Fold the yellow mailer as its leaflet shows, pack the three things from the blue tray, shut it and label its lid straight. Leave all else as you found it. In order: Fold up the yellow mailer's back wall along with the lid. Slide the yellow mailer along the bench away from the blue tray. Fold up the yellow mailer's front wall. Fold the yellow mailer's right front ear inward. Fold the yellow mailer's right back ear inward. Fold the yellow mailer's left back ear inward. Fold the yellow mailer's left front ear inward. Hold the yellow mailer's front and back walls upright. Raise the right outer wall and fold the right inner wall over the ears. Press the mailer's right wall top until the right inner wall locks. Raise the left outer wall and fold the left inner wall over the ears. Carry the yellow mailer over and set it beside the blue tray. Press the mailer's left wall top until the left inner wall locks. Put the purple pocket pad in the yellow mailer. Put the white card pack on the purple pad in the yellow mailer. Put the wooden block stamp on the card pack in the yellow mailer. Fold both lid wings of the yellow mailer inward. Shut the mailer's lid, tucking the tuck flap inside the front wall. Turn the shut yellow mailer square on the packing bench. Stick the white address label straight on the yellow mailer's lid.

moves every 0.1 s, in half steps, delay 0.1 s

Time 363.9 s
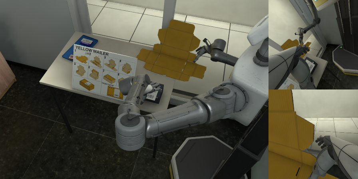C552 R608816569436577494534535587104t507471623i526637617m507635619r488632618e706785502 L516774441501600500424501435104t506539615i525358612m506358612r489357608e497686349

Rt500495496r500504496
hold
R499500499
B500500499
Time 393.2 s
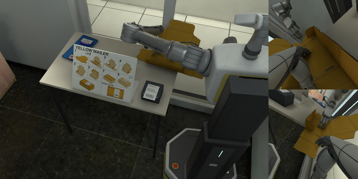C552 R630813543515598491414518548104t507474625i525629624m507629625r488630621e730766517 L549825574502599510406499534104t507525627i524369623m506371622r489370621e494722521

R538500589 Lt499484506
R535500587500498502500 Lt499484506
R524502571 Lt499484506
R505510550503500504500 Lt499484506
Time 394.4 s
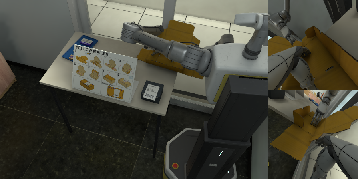C552 R626820559509600496412510547104t507474625i524629624m507629625r488630621e726766519 L549825574502599510406499534104t507525627i524369623m506371622r489370621e494722521

R451504439504506501500 Lt499484506
R437504452508510501500i502500500 Lt499484506
R422506463510514500500 Lt499484506
R415504476512520498500i502500500 Lt499484506
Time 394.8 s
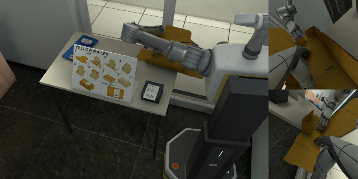C552 R612821546508600501416506554104t507474625i525629624m506629625r488630621e715778514 L549825574502599510406499534104t507525627i524369623m506371622r489370621e494722521

R415502490511524496500 Lt499484506
R421502502511526496500i499500500 Lt499484506
R431502510511524496500e409514504 Lt499484506
R445502522509520494500 Lt499484506
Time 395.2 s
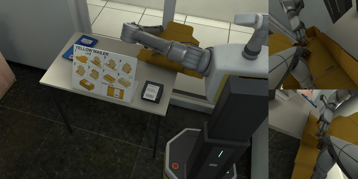C552 R597821545511599506427504568104t507474625i525629624m507629625r488629621e699784513 L549825574502599510406499534104t507525627i524369623m506371622r489370621e494722521

R459500532507518495500 Lt499484506
R474500525506512497500 Lt499484506
R490500512 Lt499484506
R501490504498494500500r500501499 Lt499484506
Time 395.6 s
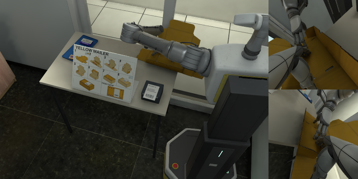C552 R590821550515598509435503576104t507474625i525629624m507629625r489629621e686784514 L549825574502599510406499534104t507525627i524369623m506370622r489370621e494722521

R504474501494486503500 Lt499484506
R508456501489480504500r500501499 Lt499484506
R512446500487474504500 Lt499484506
R513442502487468506500 Lt499484506
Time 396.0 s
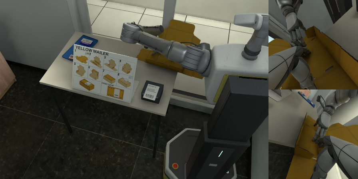C552 R591815550512599505427506568104t507474625i525629624m507629625r489630620e688781517 L549825574502599510406499534104t507525627i524369623m506371622r489370621e494722521

R514444502487468508500 Lt499484506
R514450500487472506500r500500501 Lt499484506
R512460500491478506500 Lt499484506
R508476501494486503500 Lt499484506
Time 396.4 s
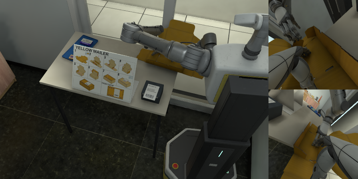C552 R593804549507600499413507549104t507474625i525629624m507629625r489630620e695774523 L549825574502599510406499534104t507525627i524369623m506371622r489370621e494722521

Rr500499500 Lt499484506
R500498502498500500500 Lt499484506
Lt499484506
Rt500501500m500499500r500499501 Lt499484506
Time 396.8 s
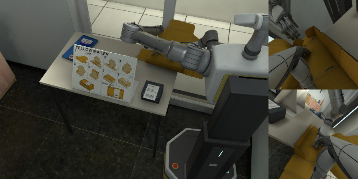C552 R594801549506600498411507545104t507474625i525629624m507629625r489629621e697771525 L549825574502599510406499534104t507525627i524369623m506371622r489370621e494722521

R491500506500500502500t501505501i500496503m500496503r500496503 L499516496t499487505i500510505
R478500512500498502500t501508503i500493506m500492506r500493505 L499500496t499496502i501505503m500500502r500499499
R468498516500496502500t501509504i500490507m500490507r500490507 L493484497499498506500t499504498i501501500m500499501r500498498e501476504
R466496514501496504500t501510506i500489507m500489507r500489507 L486470500499498508500t499507496i501499499m500498500e498470500
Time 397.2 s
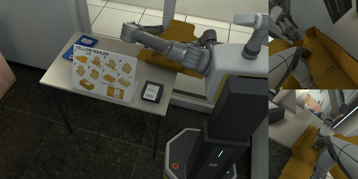C552 R591802552506600497411506545104t508480628i525624628m507624629r489624625e695771525 L549824574501600509406498534104t507523628i524371624m506370623r489370620e493721520

R468494512503496504500i500489505m500489505r500489505 L467460508498496513500t499508496e498470500
R468496512503496504500t500502501i500489504m500489503r500489503e471486511 L446460515495496519500t500503498
R466496514t500502501i500489502m500490501r500489501 L428462527496494521500
R466496516501498504500t501505501i500491500m500490500r500490500 L420466532496494523500
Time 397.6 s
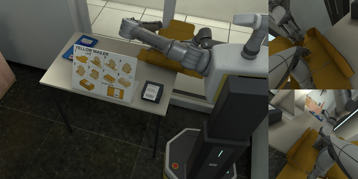C552 R583801555504600498409504542104t508488632i525610635m507609635r489609631e689769528 L539817577491599507406489531104t506529625i525369623m506369623r489368619e493714520

R468506514501496504500t501508502i500491500m500490500r500490500 L415474535500496522500
R471512511t501510501i500491500m500489500r500490500 L414476541504500522500
R483528505502498502500t502510500i500490500m500489500r500489500 L414480543505500519500
R494548501t502510500i500490500m500494500r500495500 L414482543507500519500
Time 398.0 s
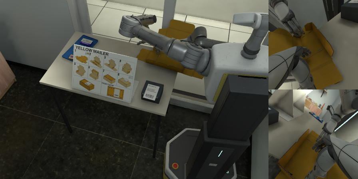C552 R575804558502600498408503540079t510500634i525595635m506594635r489594631e682768528 L517811587474596508408473529104t507528625i525369623m506369623r489368619e493711521

R500562500t502510500i500496500m500495500r500495500 L423484538507500517500
R502566498500500502500t502510500i500496500m500496500 L440486531505500515500e514504520
R502558498t500502500i500498500m500499500r500497500 L465490518504500510500e513498516
R504548497t500512499i500490499m500495499 L487494506e508500511
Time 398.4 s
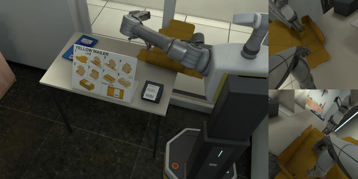C552 R575816559502600498408502540062t512510634i524589635m506589635r489589631e682772525 L504809594465593511411464528104t507528625i525369623m506369623r489368619e494711522

R502540498t500502500i500499500m500499500 Le503508506
R501534496t500504500i500499500m500498500 L504498497500500502500
R502522498t500498501i500504501m500502501
R504522497t500499500i501506501
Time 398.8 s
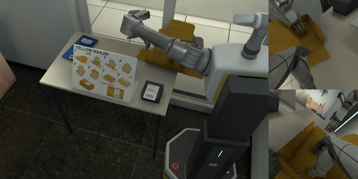C552 R575822559500600499408500540053t513515634i524582635m506585634r489589631e681775522 L503808594464593511411462527104t507528625i525369623m506369623r489368619e495711523

Ri501507501m500503501 L500502500
Ri501508501m501504501
Ri501510501
Ri501511501m501505502
Rt500499501i501512501m500506502 L503500508t500499500i500502502m500502502r500502502
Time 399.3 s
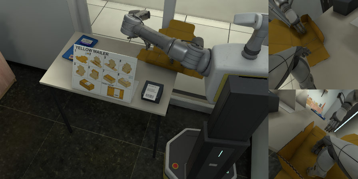C552 R575822559500600499408500540053t513515634i524582635m506585635r489589631e681776522 L503808594464593511412462528104t507528625i525369623m506369623r489368619e495711523

Rt500498501i501513501 L513500530t500497502i500502501m500501501
Ri501513501 L526500558t500501500i500501501m500501501r500501501
Ri501514501m501506502 L537502585t500501499m500501500
Rm501507501 L540502592e589538582
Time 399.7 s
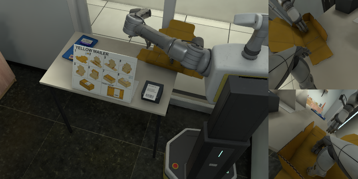C552 R575822559500600499408500540053t513515634i524584635m506586635r489589631e681775522 L507808603464593511411463528104t507527626i525371624m506370624r489370620e503717532

Rt499497500i502515500 L538504579500502500500
Ri502515500m500507501 L534508555499502496500
Rt499496500i502515500 L536518522498502490500
Ri501512500m500505502 L538530497497502484500
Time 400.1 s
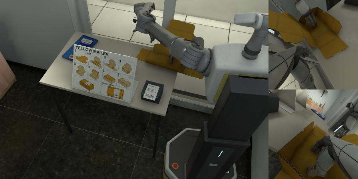C552 R575822559500600499408500540057t513515634i525588635m507588635r489589631e681776522 L514810617466594510411465529104t507525626i525371624m506371624r489370620e517722543

L538536483495502483500
L532534474495502483500
Ri500511499 L510520462496500489500
Rt500505500i499496500m500501501 L488510445499500492500
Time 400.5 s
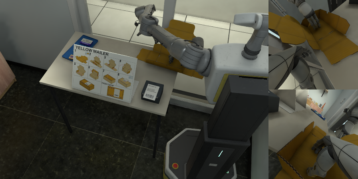C552 R575822559500600499408500540062t513514634i526598636m507587635r489589631e681776522 L522817615478597507408477531104t507525626i525371624m506371624r489370620e520728544

Rt501514499i498486500m500498500 L472502430e429476453
Rt502525497i498480500m500495500 L470502420499500496500
Rt502529494i498478499m500493499 L482504418501496494500
Rt502524495i499482499 L498508417502492489500
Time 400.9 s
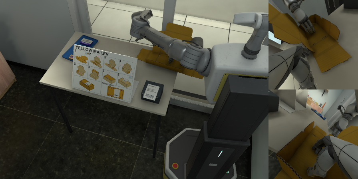C552 R574822559500600499408500540051t514523633i525595635m506584634r489589631e681775522 L517819599482598507407481530104t507525626i524371624m506371624r489370620e501722529

Rt498486502i500490500m500502501r500497500 L516508418503488483500i501501500
Rt496475505i501493501m500507502r499500500 L533506421505484481500e454478443
Rt496479503i500492501m500508502 L545504429507478483500i502500500
Rt496479502m500508501r500501500 L552504438509476484500i500499500m501499500
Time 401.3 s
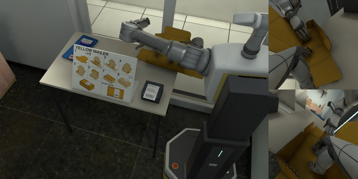C552 R574822559498600500408498540040t516531632i525593635m506582634r489587631e681776521 L520821584491599508403489522104t507525626i525372624m506372625r489370620e492718518

Rt496479501i500490500m500507501 L554506450510476488500
Rt497479501i500489500m500507501 L555502464509476494500m501499500
Rt497481501i501488500 L555500480508480499500r500499500
Rt497484501i501488500 L549498491508486499500
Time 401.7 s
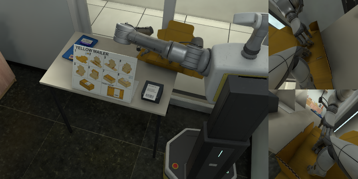C552 R574822559499600499408499540056t513518633i525592635m506587635r489588631e681775521 L532822574496599514400496503104t507525626i525371624m507371625r489371621e486714509

Rt498486500i500488499 L530498497
L504498499m499500500
Ri499490499m500502501 L478494500496506501500
Rt499494500i499492500 L463490496492512503500
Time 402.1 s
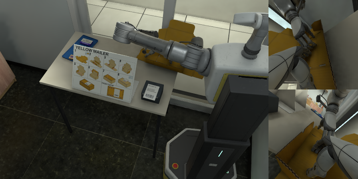C552 R574822559500600499408500540064t512508634i526586635m506590635r489588631e681775522 L538822573496598517400496496104t507525626i525371624m507371625r489370621e485712509

Rt500498500i499493500m501501502 L469486495491514506500r499500500
Rt500499500e498502498 L481484493487514508500e509492515
Rt500502500i499495500m501501502 L490476490482518511500
Rt501503500m501500502 L496470487478520514500
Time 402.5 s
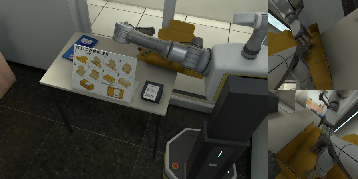C552 R574822559499600500408499540066t511506634i525585635m506589635r489588631e681775521 L531819571493599511400493506104t507525626i525371624m506371625r488370621e485711509

Rt501505500i499496500 L497470484476520514500
Rt501506500i499497500 L496470487476520514500
Rt501507500i499498500m501498501 L492470489480516514500
Rt501508500 L487466494484512511500
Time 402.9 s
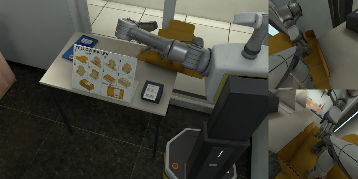C552 R574822559499600500408499540064t511507634i525584636m507590635r489588631e681775521 L529813568484599497404486523104t507525626i525371624m506371625r488370621e488709513

Rt502509500i499499500m500497501 L471452499489506506500r501500500
Rt502510500 L460442501490502504500
Rt502511500i499500500m500496501 L460442503
Rt502511500m501495501 L468456503496500503500
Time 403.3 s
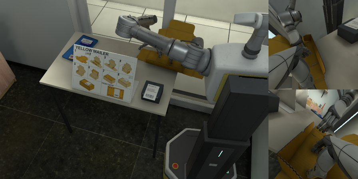C552 R574822559499600500408499540062t512509634i525585635m506590635r489588631e681775521 L523803567479597489406483530104t507525626i525371624m506371625r489370621e488705513

Rt502511500i500501500 L484476503
Rm501494501 L496492501
Rt502510500i500502500
Rt502510500m500493501
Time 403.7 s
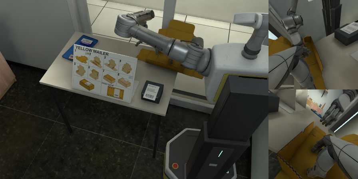C552 R574822559500600500408499540059t512513634i525585635m507591635r489588631e681775522 L519797567478597488406483530104t507525626i525371624m506371625r489370621e488703512

Ri500503500m500492501 L495500495
Rt502510500 L475500482498498500500
Rm499491501 L451500466496498501500e490486477
L430500449494498501500
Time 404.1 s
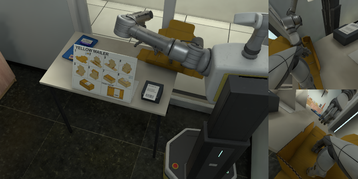C552 R574822559500600500408500540060t512513634i525588635m507590635r489588631e681775522 L513798564478597486406483529104t507525626i525371624m506371625r489370621e486701509

Rm499490500 L423500444492498503500
Rt502510499 L433504451
Rm500490500 L449512464496500503500
Rm500489500 L470528477498498502500
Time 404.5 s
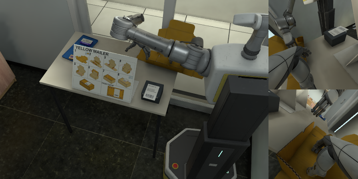C552 R574822559500600500408500539058t513515634i525588635m506590635r489588631e681775522 L500798554477596483406483529104t507525626i525371624m506371625r489370621e483699502

L488546490
Rt501507499m500489500 L497570496503498504500
Ri500499500m500489500 L502580500505496505500
Rt501505500 L507562505
